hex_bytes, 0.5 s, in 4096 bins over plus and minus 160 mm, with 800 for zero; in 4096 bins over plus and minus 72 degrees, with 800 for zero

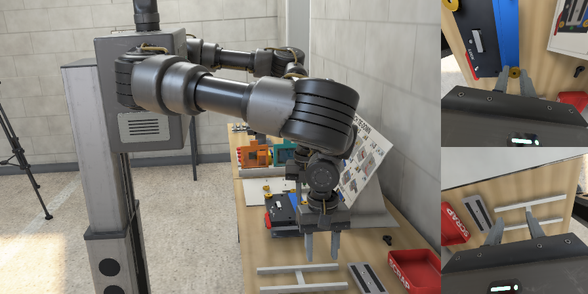R 203 542 792, 1 100 0, -100 1 -3, 46. L 216 533 1046, -1 100 0, 97 1 -26, 23. Base. Camera 637, -2 32 95, 100 6 0

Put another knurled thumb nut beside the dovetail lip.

80080080080080080093D7F07FE81B800800800FF6800800800
